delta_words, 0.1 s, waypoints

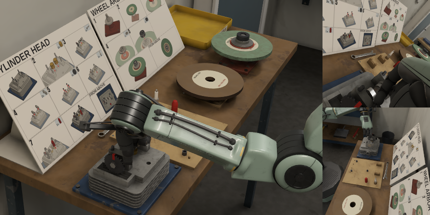R -35 808 1018, 1 100 7, 9 -7 99, 1, tips 21 41 128, 25 69 131, 8 54 76, -13 52 67. Camera 918, 3 55 84, 100 -5 0

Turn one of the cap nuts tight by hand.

R right 6 near 2 cw 6 close 1t504519489i503482488m500499501r500500500
